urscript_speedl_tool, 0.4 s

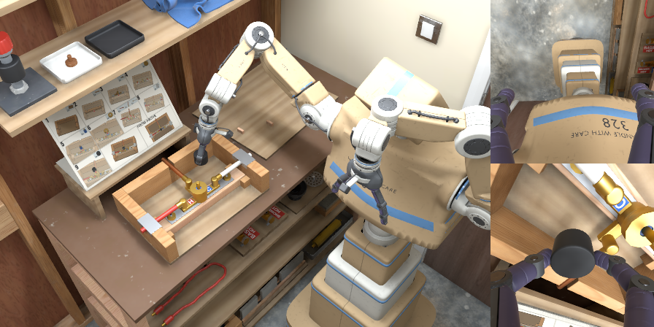R -206 1290 1229, -24 97 1, -16 -3 -99, 39, tips 0 -28 145, 0 28 146. L 241 1051 815, 0 100 0, -72 0 70, 126, tips 0 75 146, 0 -74 147. Base. Camera 1446, -3 74 68, 100 4 0

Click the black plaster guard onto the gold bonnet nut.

speedl(in_tool([-0.032, 0.193, -0.038, 0.00, 0.05, -0.21]), a=5) # right
rq_move(205) # right
set_thumb([0.000, 0.000, 0.000]) # right
set_index([0.000, 0.000, 0.000]) # right
speedl(in_tool([0.001, 0.000, 0.000, 0.00, 0.00, 0.00]), a=5) # left
rq_move(0) # left
set_thumb([0.000, 0.000, 0.000]) # left
set_index([0.000, 0.000, 0.000]) # left
set_base([0.000, 0.000, 0.000])
